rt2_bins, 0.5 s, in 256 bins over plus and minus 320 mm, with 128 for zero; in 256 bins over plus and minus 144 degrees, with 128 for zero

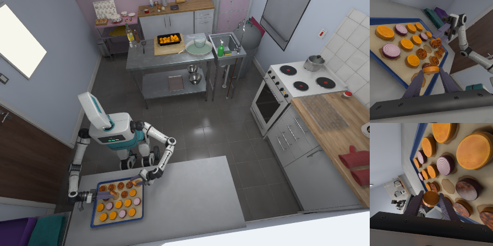R 559 -10 872, 0 88 -47, -54 -40 -74, 51. L 489 158 874, 0 -85 -53, -54 -45 71, 51. Base. Camera 832 592 2138, -55 3 -83, 14 99 -5

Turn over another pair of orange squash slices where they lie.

0 128 128 112 118 168 102 160 128 127 113 141 92 97 160 128 128 128
